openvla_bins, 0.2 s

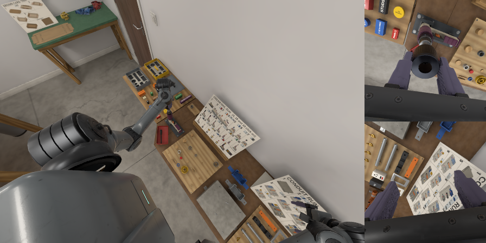R 514 424 539, 0 40 92, 20 -90 39, 94. L -105 -122 873, 0 41 91, 74 62 -28, 43. Base. Camera 1053, 0 -40 -91

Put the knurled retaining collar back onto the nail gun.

128 128 128 128 128 128 255 128 136 146 128 128 128 92 128 128 128
